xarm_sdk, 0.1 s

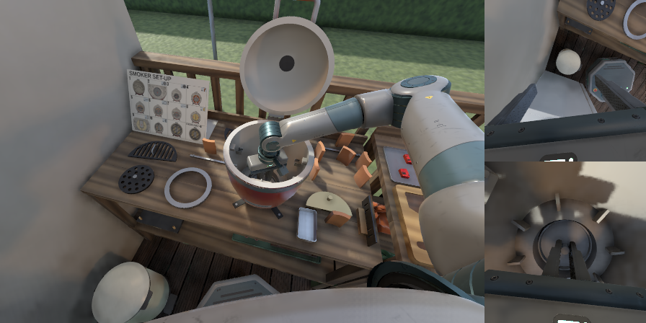R 509 -158 68, 0 1 -100, -11 99 1, 17. L 398 582 424, -3 -3 -100, 10 -99 2, 128. Base. Head -9 52. Camera 128 -10 724, 61 -10 -79, -16 -99 0
right.set_servo_cartesian([508.9, -158.2, 67.9, 179.6, 0.0, -173.6])
right.set_gripper_position(111)
left.set_servo_cartesian([397.9, 582.3, 424.0, 178.6, 1.9, 5.6])
left.set_gripper_position(850)
base.move(0.0, 0.0, 0.0)
head.move(-9.4, 51.9)

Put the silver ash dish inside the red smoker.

right.set_servo_cartesian([509.5, -158.3, 67.3, 179.6, 0.1, -173.7])
right.set_gripper_position(1)
left.set_servo_cartesian([393.1, 573.5, 376.9, 177.7, 2.7, 2.0])
base.move(0.0, -0.1, 0.0)
head.move(-9.3, 51.9)
